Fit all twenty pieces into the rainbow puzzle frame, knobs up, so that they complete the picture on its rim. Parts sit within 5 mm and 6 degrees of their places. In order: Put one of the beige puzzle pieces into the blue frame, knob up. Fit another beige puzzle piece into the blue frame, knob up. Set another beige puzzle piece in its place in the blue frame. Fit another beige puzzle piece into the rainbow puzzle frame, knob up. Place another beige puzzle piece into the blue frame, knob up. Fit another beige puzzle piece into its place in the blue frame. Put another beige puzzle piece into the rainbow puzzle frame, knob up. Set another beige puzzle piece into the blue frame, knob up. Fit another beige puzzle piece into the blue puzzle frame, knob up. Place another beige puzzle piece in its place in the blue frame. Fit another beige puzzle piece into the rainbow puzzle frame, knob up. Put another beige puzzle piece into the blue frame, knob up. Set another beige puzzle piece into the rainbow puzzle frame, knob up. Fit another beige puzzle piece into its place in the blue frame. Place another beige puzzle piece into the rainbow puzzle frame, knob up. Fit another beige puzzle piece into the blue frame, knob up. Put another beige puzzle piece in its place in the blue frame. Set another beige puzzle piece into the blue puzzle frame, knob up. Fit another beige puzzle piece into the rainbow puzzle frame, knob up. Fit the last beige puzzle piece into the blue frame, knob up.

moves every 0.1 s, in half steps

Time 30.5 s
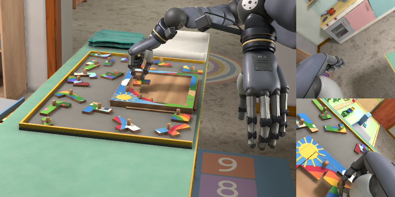C521 R499628637497600499400497499001t515535624i516559626m507544571r490541563l479539556e586582692 L551587453500600500497500600096t515512623i521394624m504394625r487393622l472396602e617531435

R500516500
R500512500
R500510500
R500510500
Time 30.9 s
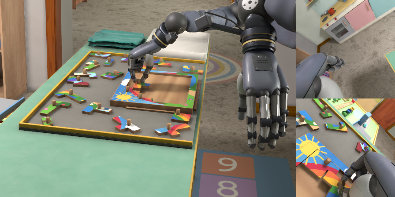C521 R499630637496600499400496500001t515535624i516559626m507544571r490541563l479539556e587583691 L551587453500600500497500600096t515512623i521394624m504394625r487393622l472396602e617531435

R500510500
R499508498
R499508498
R498504499
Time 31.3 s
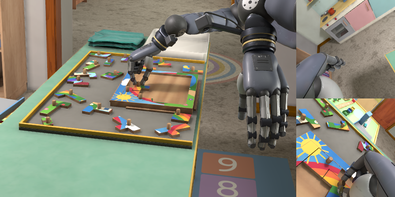C521 R499633637496600499400496500001t515535624i516559626m507544571r490541563l479539556e587584690 L551587453500600500497500600096t515512623i521394624m504394625r487393622l472396602e617531435

hold
R500500500
hold
hold
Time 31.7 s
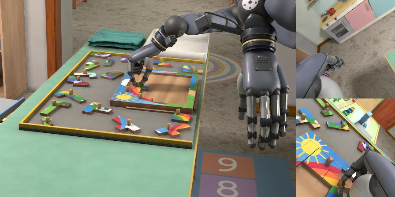C521 R498633637496600499400496500001t515535624i516559626m507544571r490541563l479539556e587584690 L551587453500600500497500600096t515512623i521394624m504394625r487393622l472396602e617531435

Rt500501500i500498500
R500502500t501500500i500500501
Rt500498500i500502500
R500498500t500497500i500503499
R500488500t500496500i500504499
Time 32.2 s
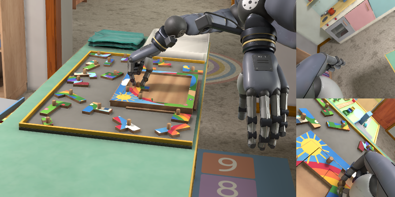C521 R498633637496600499400496500003t515534624i516560626m507544571r490541563l479539556e587584690 L551587453500600500497500600096t515512623i521394624m504394625r487393622l472396602e617531435

R500478500t500492500i499509500m500500501r500500501l500500501
R503470503500502500500i499508500m500500502r500500502l500500502
R507466509500506500500
R515474516500516500500m500500502r500500502l500500502
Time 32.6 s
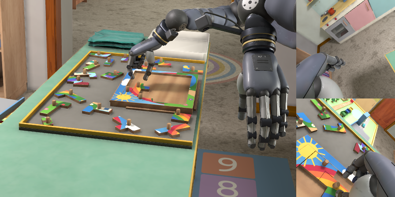C521 R499627638496600499400496502016t515526624i515569626m507544573r490541564l478539558e587582691 L551587453500600500497500600096t515512623i521394624m504394625r487393622l472396602e617531435

R524484526500524500500
R530492533499532498500
R534498538501536498500
R535500542502538499500e537506491
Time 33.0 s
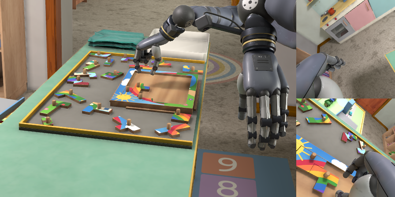C521 R505625645496600500403497524016t515525624i515569625m507544574r490541565l478539559e594583690 L551587453500600500497500600096t515512623i521394624m504394625r487393622l472396602e617531435

R535500542500538500500
R535500542499538498500
R535500542501538498500
R534500540502538499500
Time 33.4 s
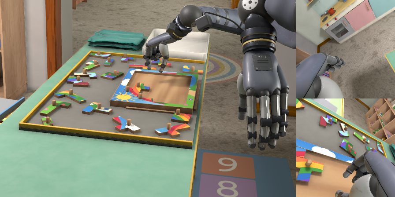C521 R513624654497600501414497551016t515525624i515569625m507544574r490541565l478539559e602585688 L551587453500600500497500600096t515512623i521394624m504394625r487393622l472396602e617531435

R536502539500538500500
R537502541499538498500e529508485
R535500542499538498500e523506487
R534500540501538498500
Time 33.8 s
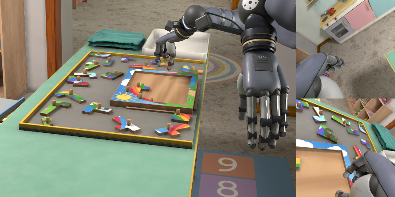C521 R521625663498600501432498574016t515525624i515569625m507544574r490541565l478539559e609587684 L551587453500600500497500600096t515512623i521394624m504394625r487393622l472396602e617531435

R535500542501538498500
R535500542499538498500
R535500542500538500500
R535500542500538500500
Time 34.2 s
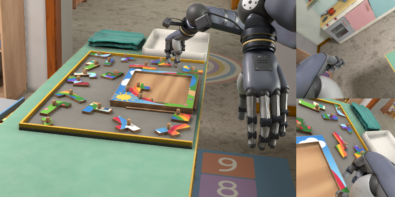C521 R529625672499600501457499590016t515525624i515569625m507544574r490541565l478539559e615589679 L551587453500600500497500600096t515512623i521394624m504394625r487393622l472396602e617531435

R535500542499538498500e516506483
R536500539499538498500e513506486
R534500540502538499500e512508484
R535500542500538500500
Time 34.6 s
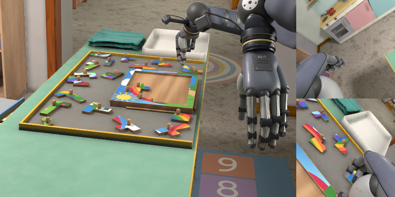C521 R537625681499600501484499599016t515525624i515569625m507544574r490541565l478539559e619591676 L551587453500600500497500600096t515512623i521394624m504394625r487393622l472396602e617531435

R535500542499538498500
R537504541499538498500
R534508540500538500500
R532516539500536500500
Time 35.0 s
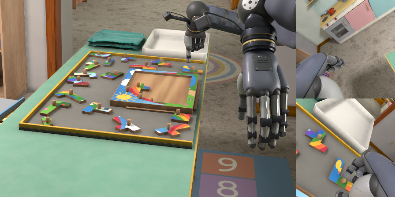C521 R544625689500600500510500600016t515525624i515569625m507544574r490541565l478539559e621593671 L551587453500600500497500600096t515512623i521394624m504394625r487393622l472396602e617531435

R528522533500530500500e504506486
R522522525500522500500
R513518515500514500500
R506508507
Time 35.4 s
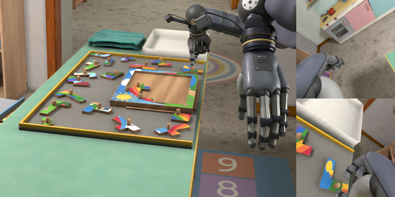C521 R549630696500600499531501595016t515525624i515569625m507544574r490541565l478539559e622595668 L551587453500600500497500600096t515512623i521394624m504394625r487393622l472396602e617531435

hold
R500500500
hold
hold
Re491522467
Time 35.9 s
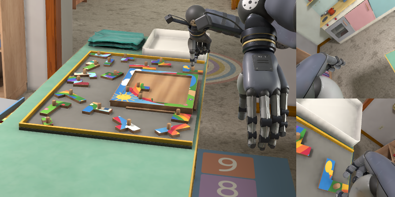C521 R550630696500600500531500595016t515525624i515569625m507544574r490541565l478539559e622595668 L551587453500600500497500600096t515512623i521394624m504394625r487393622l472396602e617531435

Re482544430
Re473550412
Re466546410
R498500501e460540412
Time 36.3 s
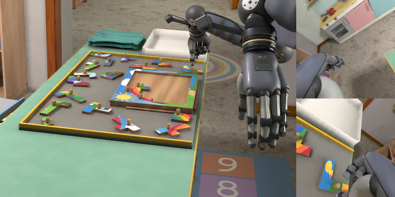C521 R550630696500600499531501595016t515525624i515569625m507544574r490541566l478539559e617605650 L551587453500600500497500600096t515512623i521394624m504394625r487393622l472396602e617531435

Re454532411
Re447526411
Re444520412
Re454512434
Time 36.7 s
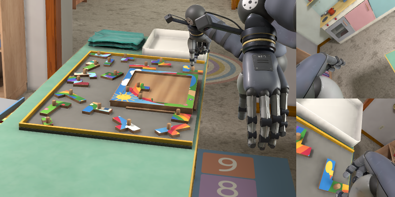C521 R549630696500600499531501595016t515525624i515569625m507544574r490541566l478539559e605611631 L551587453500600500497500600096t515512623i521394624m504394625r487393622l472396602e617531435

hold
hold
hold
R502512499t500505500i500494500e513498509
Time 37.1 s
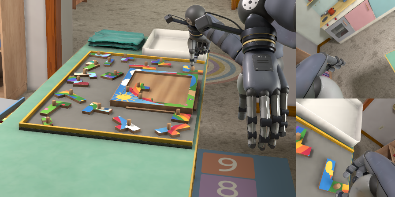C521 R549630696500600500531501595016t515525624i515569625m507544574r490541566l478539559e603611628 L551587453500600500497500600096t515512623i521394624m504394625r487393622l472396602e617531435

R499524498e526496518
R499526498i500494500e526496518
R502522499t500504500i501494500e518496513
R501512502i501494500e510496507
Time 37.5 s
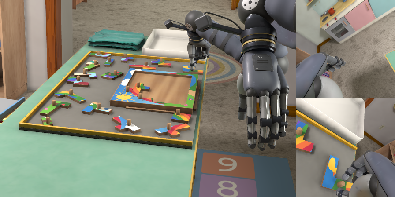C521 R550635696500600500531500595008t515530624i515562626m507544574r490541566l478539559e608610631 L551587453500600500497500600096t515512623i521394624m504394625r487393622l472396602e617531435

Rt500503500i501494500
Rt500504500i501494500
Rt500504500i501494500
Rt500501500i500497499
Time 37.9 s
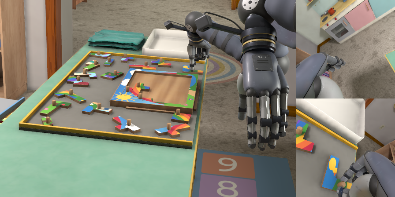C521 R550636696500600500531500595002t515533625i516557627m507544574r490541566l478539559e608610631 L551587453500600500497500600096t515512623i521394624m504394625r487393622l472396602e617531435

Rt500503499i500495498m500500498r500500499l501500498
R500500500i500496498m500500497r500500497
R500492500t500505499i501495499m500500497l501500497e503500510
R500480500m500500498e506498521
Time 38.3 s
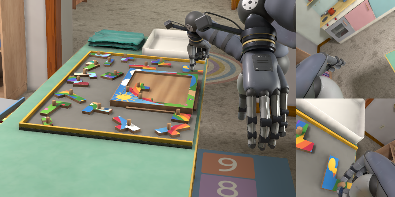C521 R549635696500600500531500595002t515533625i516556626m507544571r490541563l479539557e608610632 L551587453500600500497500600096t515512623i521394624m504394625r487393622l472396602e617531435

R500466500500498500500e509496533
R499456498500494500500e507494531
R498456494500484500500t501504499e511494524
R496460493500476500500
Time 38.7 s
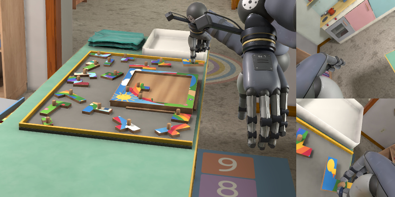C521 R549627696500600500525500597002t515533625i516556626m507544570r490541563l479539556e610609638 L551587453500600500497500600096t515512623i521394624m504394625r487393622l472396602e617531435

R495474491500468500500
R495486489500464500500
R495494489500462500500e549480519
R495498489501462502500e562468542
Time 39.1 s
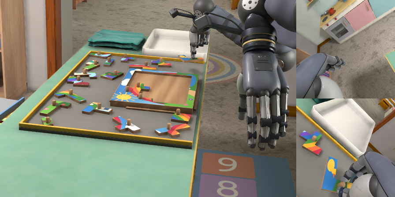C521 R548623693500600500500500600002t515533625i516556626m507544570r490541563l479539556e618606641 L551587453500600500497500600096t515512623i521394624m504394625r487393622l472396602e617531435

R495500489501462502500e570456561
R495500489499462502500e566450564
R495500489498462501500e553454547
R495500489498462501500
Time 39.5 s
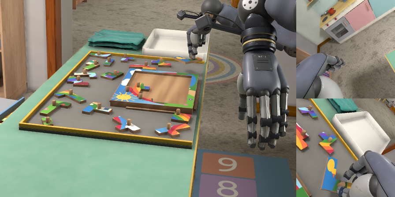C521 R547623691499600500471500596002t515533625i516556626m507544570r490541563l479539556e632596654 L551587453500600500497500600096t515512623i521394624m504394625r487393622l472396602e617531435

R493500490499462502500i500496499l500500501
R493500490501462502500
R495498489501462502500
R495498491498462501500
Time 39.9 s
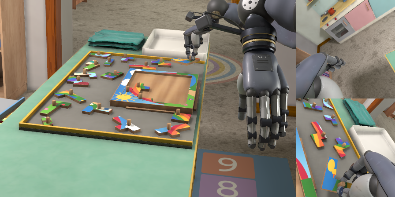C521 R545623688499600499444500583002t515533625i516556626m507544570r490541563l479539557e639589657 L551587453500600500497500600096t515512623i521394624m504394625r487393622l472396602e617531435

R495500491498462501500
R495502489499462502500e526456532
R495500489499462502500e522462527
R495498489500462500500e510482507
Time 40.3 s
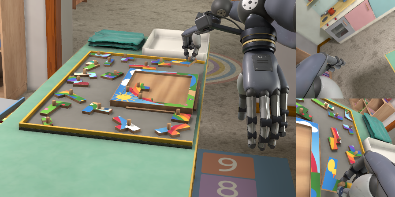C521 R544623686499600498423500563002t515533625i516556626m507544570r490541563l479539557e644581664 L551587453500600500497500600096t515512623i521394624m504394625r487393622l472396602e617531435

R493500490500462500500e504498493
R493500490498462501500e501506489
R495500489498462501500e500508492
R495500489498462501500e499500504
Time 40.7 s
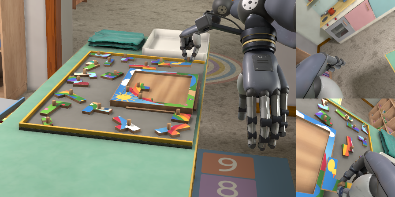C521 R543623683499600497408500538002t515533625i516556626m507544570r490541563l479539557e644581662 L551587453500600500497500600096t515512623i521394624m504394625r487393622l472396602e617531435

R495500489500462500500e496498509
R493500490500462500500e494496516
R493500490498462501500e491502513
R495500489498462501500e490498517
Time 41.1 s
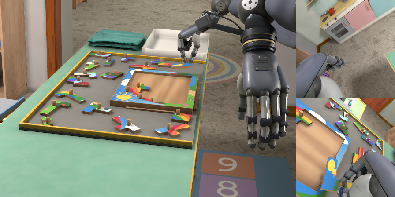C521 R542623681500600497401501510002t515533625i516556626m507544570r490541563l479539557e643581665 L551587453500600500497500600096t515512623i521394624m504394625r487393622l472396602e617531435

R495500489498462501500e488496522
R493500490500462500500e482504518
R493498490500460500500e481502520
R495500489498460501500
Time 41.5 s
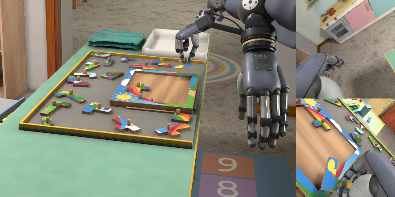C521 R540623678501600496402500481002t515533625i516556626m507544570r490541563l479539557e639581670 L551587453500600500497500600096t515512623i521394624m504394625r487393622l472396602e617531435

R495500489498462501500
R495500489500462500500
R495500489499462498500
R493500490498462499500
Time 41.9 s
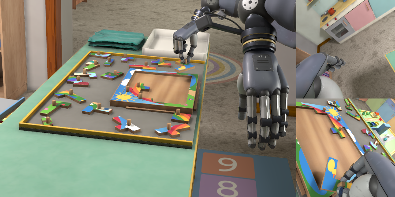C521 R539623676503600496412500453002t515533625i516556626m507544570r490541563l479539557e635577678 L551587453500600500497500600096t515512623i521394624m504394625r487393622l472396602e617531435

R493500490498462501500
R495500489500462500500
R494500487500462500500
R492500488498462499500
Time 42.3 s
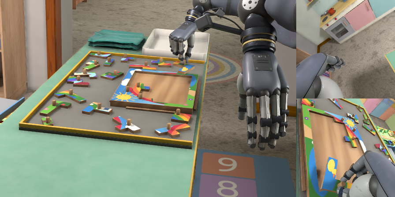C521 R538623673503600497429500430002t515533625i516556627m507544570r490541563l479539557e629575685 L551587453500600500497500600096t515512623i521394624m504394625r487393622l472396602e617531435

R493500490498462499500
R493500490500464500500
R495506489500466500500
R495510491500468500500
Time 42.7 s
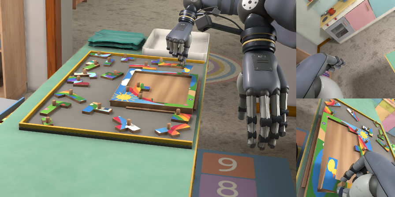C521 R536623671505600497451500413002t515533625i516556626m507544570r490541563l479539557e621573691 L551587453500600500497500600096t515512623i521394624m504394625r487393622l472396602e617531435

R498512492499478498500
R497512497499488498500
R498506499500494500500
hold
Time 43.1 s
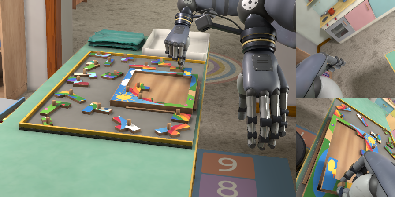C521 R535626670506600498462500407002t515533625i516556627m507544570r490541563l479539557e617573693 L551587453500600500497500600096t515512623i521394624m504394625r487393622l472396602e617531435

R502500499
hold
R500502500
R500508500494502502500
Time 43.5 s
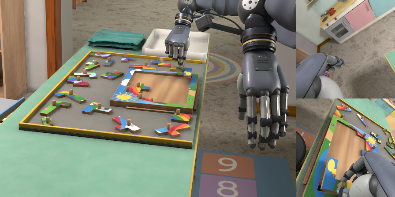C521 R536626670506600498462500407002t515533625i516556627m507544570r490541563l479539557e617573692 L551587453500600500497500600096t515512623i521394624m504394625r487393622l472396602e617531435

R500516500490504501500
R500518500
R500514500
R500512500
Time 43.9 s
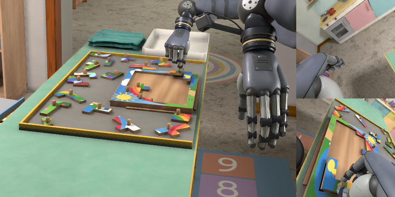C521 R536629670505600493460496408002t515533625i516556627m507544570r490541563l479539557e617575691 L551587453500600500497500600096t515512623i521394624m504394625r487393622l472396602e617531435

R500510500
R500510500
R500510500
R502510501
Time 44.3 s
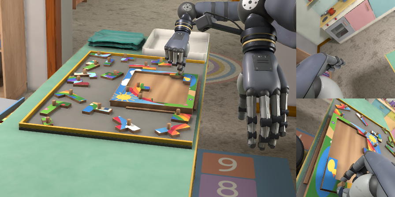C521 R536631670505600493461496408002t515533625i516556627m507544570r490541563l479539557e617576691 L551587453500600500497500600096t515512623i521394624m504394625r487393622l472396602e617531435

R505508503
hold
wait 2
R500502500t500502499i500497499
Rt500501500i500500501
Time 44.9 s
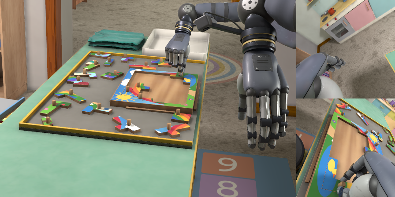C521 R536633670505600493460496408002t515533625i516556627m507544570r490541563l479539557e617576690 L551587453500600500497500600096t515512623i521394624m504394625r487393622l472396602e617531435

Rt500498500i500502500
R501498502t500497500i500503500
R500490500t500496500i499504500
R500480500t500493500i499509499m500500501r500500501
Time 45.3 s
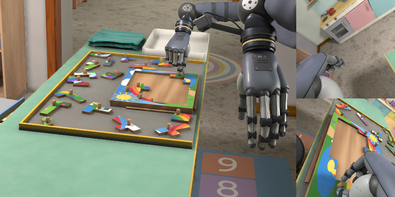C521 R536631670505600493461496408008t515530625i515560627m507544570r490541563l479539557e617576690 L551587453500600500497500600096t515512623i521394624m504394625r487393622l472396602e617531435

R499470502500502500500t500492500i499511499m500500502r500500502l500500502
R495466506500508500500t501496500i500508499
R491474511500516500500t500499500m500500502r500500502
R484484517500524500500
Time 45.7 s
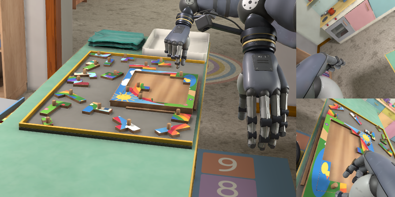C521 R535625672505600493453496412017t515524625i515569625m507544573r490541565l478539559e618575691 L551587453500600500497500600096t515512623i521394624m504394625r487393622l472396602e617531435

R479492523501530502500m499500502
R477498528501534502500i500499500
R475500528500538500500
R475502528502538499500
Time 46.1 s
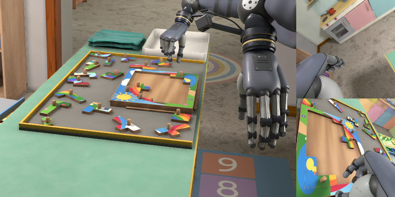C521 R529625678502600492431496428017t515524625i515569625m506544574r490541565l478539559e620576689 L551587453500600500497500600096t515512623i521394624m504394625r487393622l472396602e617531435

R475500528502538501500
R475500528502538501500
R475500528502536499500
R475500528502536499500
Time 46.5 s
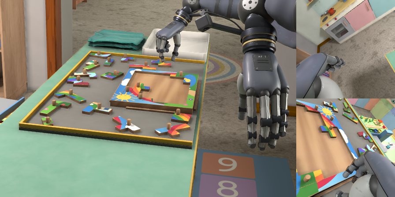C521 R524625684500600493414497450017t515524625i515569625m506544574r490541565l478539559e620579687 L551587453500600500497500600096t515512623i521394624m504394625r487393622l472396602e617531435

R475500528502538501500
R476500526502538501500
R476500526502536499500
R477500528502536499500
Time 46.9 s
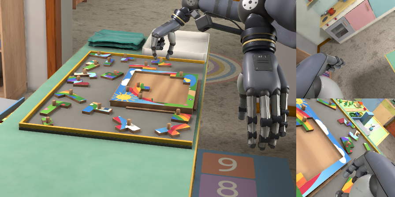C521 R518625690499600494403497476017t515524625i515569625m506544574r490541565l478539559e619581685 L551587453500600500497500600096t515512623i521394624m504394625r487393622l472396602e617531435

R475500528502536499500
R475500528502538499500
R475500528502538499500
R476500526502536499500
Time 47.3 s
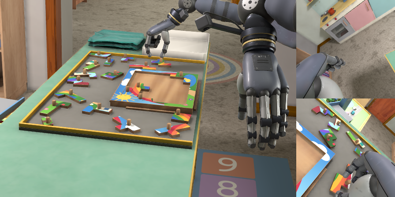C521 R513625696498600496400498504017t515524625i515569625m506544574r490541565l478539559e616584684 L551587453500600500497500600096t515512623i521394624m504394625r487393622l472396602e617531435

R474498526502536499500
R475500528502538499500
R475500528502538499500
R474500526502538499500
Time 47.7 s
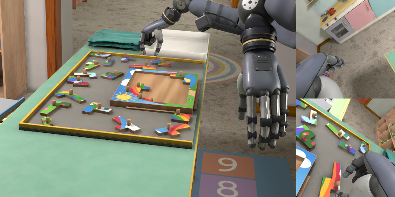C521 R507625703497600497405498532017t515524625i515569625m506544574r490541565l478539559e610589682 L551587453500600500497500600096t515512623i521394624m504394625r487393622l472396602e617531435

R474500526502536499500
R477500528502536499500
R475500528502538499500
R474500526500538500500
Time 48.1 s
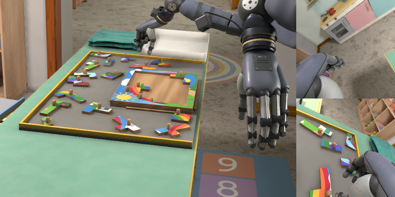C521 R501625709497600499418498558017t515524625i515569625m506544574r490541565l478539559e601593679 L551587453500600500497500600096t515512623i521394624m504394625r487393622l472396602e617531435

R475498528499536498500
R475500528501536498500
R475498528502538499500
R474500526502538499500
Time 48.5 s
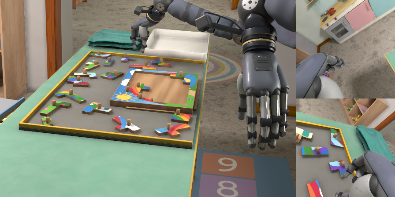C521 R497625714498600499435499576017t515524625i515569625m506544574r490541565l478539559e590596677 L551587453500600500497500600096t515512623i521394624m504394625r487393622l472396602e617531435

R474500526501536498500
R475500528501536498500
R475500528500538500500
R475500528500538500500
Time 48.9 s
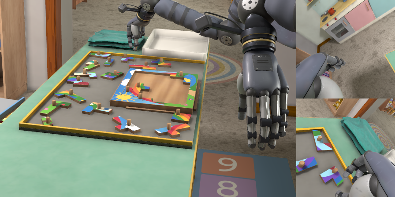C521 R490625721498600500463500593017t515524625i515569625m506544574r490541565l478539559e577596675 L551587453500600500497500600096t515512623i521394624m504394625r487393622l472396602e617531435

R475502528499536498500
R475506528501536498500
R476514526501534498500
R479522523500530500500
